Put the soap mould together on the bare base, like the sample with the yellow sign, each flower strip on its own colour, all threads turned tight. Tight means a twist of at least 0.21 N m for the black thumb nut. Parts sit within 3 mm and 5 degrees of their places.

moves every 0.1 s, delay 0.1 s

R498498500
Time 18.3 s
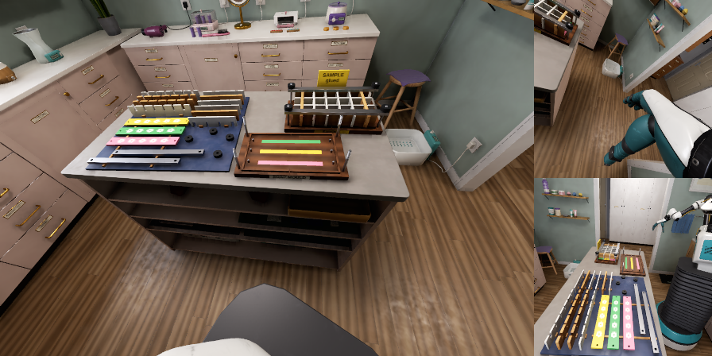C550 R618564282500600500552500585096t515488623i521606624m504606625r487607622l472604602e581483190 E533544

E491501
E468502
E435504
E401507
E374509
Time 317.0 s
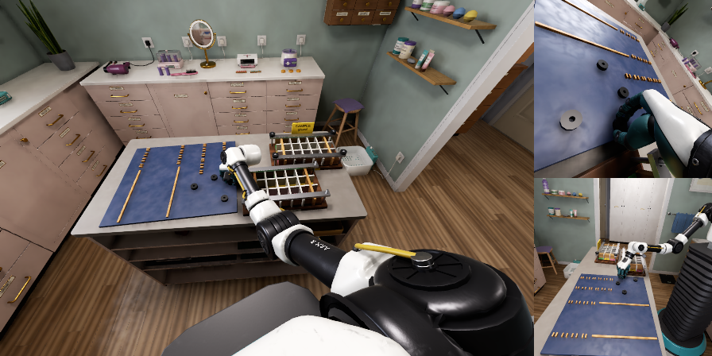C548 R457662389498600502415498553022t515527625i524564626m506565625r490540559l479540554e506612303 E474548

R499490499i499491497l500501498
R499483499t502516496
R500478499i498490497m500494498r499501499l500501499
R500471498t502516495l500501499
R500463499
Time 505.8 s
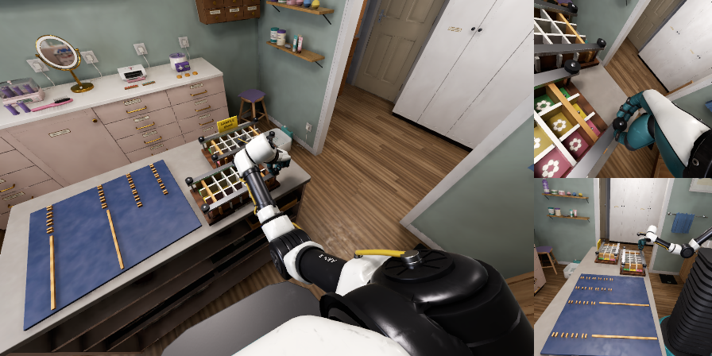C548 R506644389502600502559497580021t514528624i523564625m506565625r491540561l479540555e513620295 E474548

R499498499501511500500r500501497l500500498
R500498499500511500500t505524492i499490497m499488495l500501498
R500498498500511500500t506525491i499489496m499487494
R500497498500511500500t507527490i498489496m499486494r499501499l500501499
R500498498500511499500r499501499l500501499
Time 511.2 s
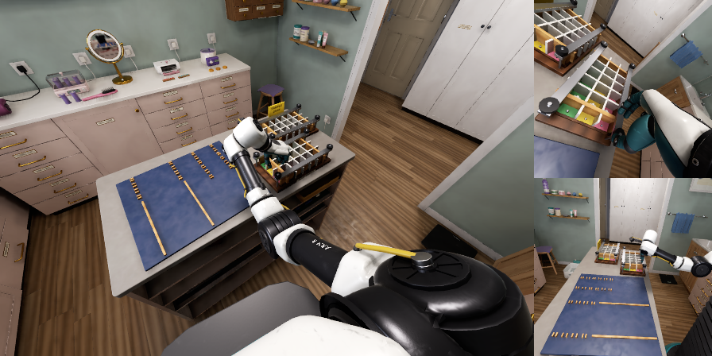C548 R507634390503600502586497550038t515520624i524573625m506573625r490541566l478539559e507612304 E474548

B499508500
hold
hold
hold
hold
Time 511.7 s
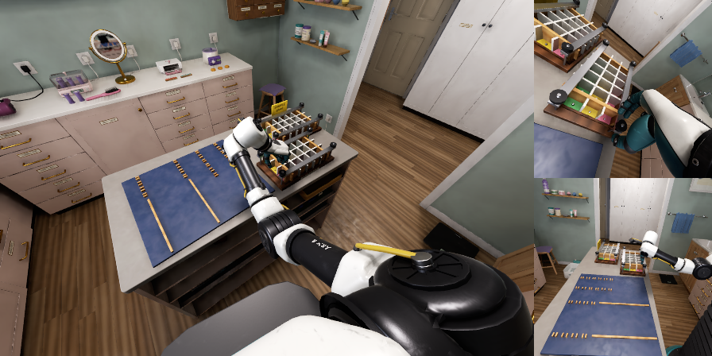C548 R506634389502600501586497550038t515520624i524573625m506573625r490541566l478539559e507612303 E474548

hold
R499498498500496500500
R501498498500491500500
R502498498500484500500
R502498498500479500500
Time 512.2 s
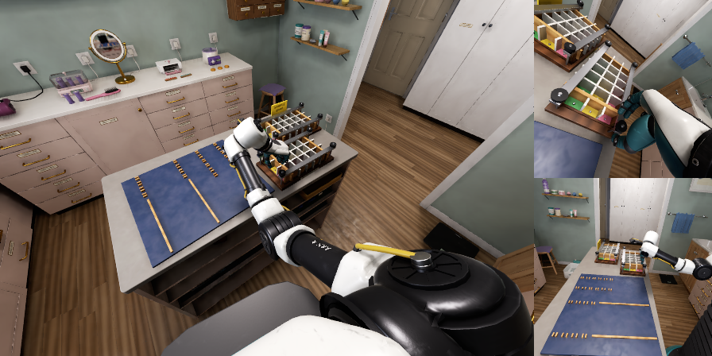C548 R506634389502600502583497556038t515520624i524573625m506573625r490541566l478539559e509614302 E474548

R502498497500475500500
R502499497500473500500
R501498497501472500500
R501498498501472500500
R502498497500472500500
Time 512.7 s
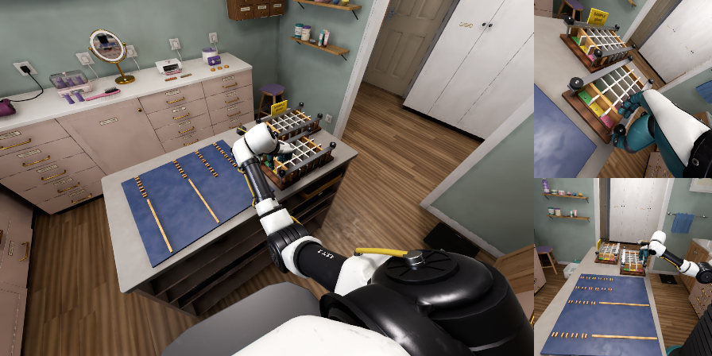C548 R507634389502600502552497585038t515520624i524573625m506573625r490541566l478539559e515620296 E474548

R502498497500471500500
R502498497500472500500
R502498498500472500500
R502499497500472500500
R501498497500472500500
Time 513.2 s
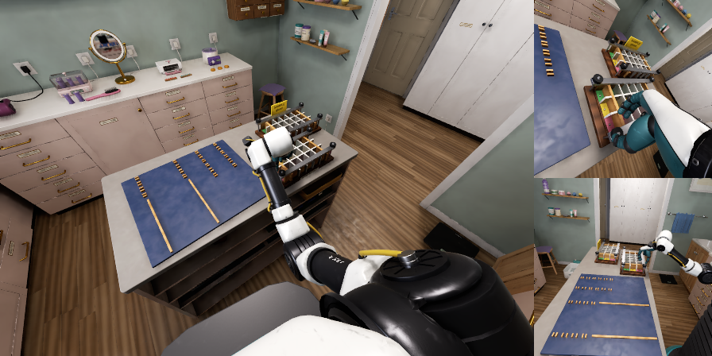C548 R508634388501600503508497600038t515520624i524573625m506573625r490541566l478539559e527624295 E474548

R501498497500472500500
R502498498500472500500
R502499497500471500500
R502498497500471501500
R502497497500472501500
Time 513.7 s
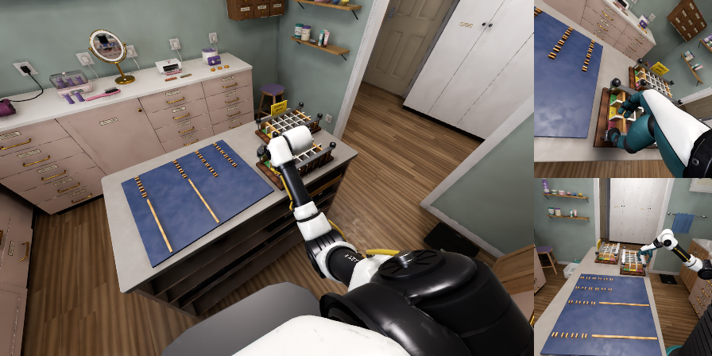C548 R509634387500600503462498592038t515520624i524573625m506573625r490541566l478539559e541623298 E474548

R502498498500472500500
R502498498500472500500
R502498498500472500500
R502498498499472501500
R501498498499472501500
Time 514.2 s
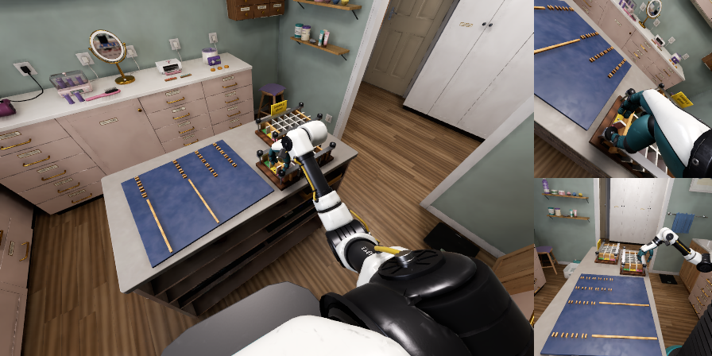C548 R510634387499600503424498565038t515520624i524573625m506573625r490541566l478539559e553617303 E474548

R502498498499472500500
R501498497500472500500
R502498497500472500500
R501498497500472500500
R502498498500474500500
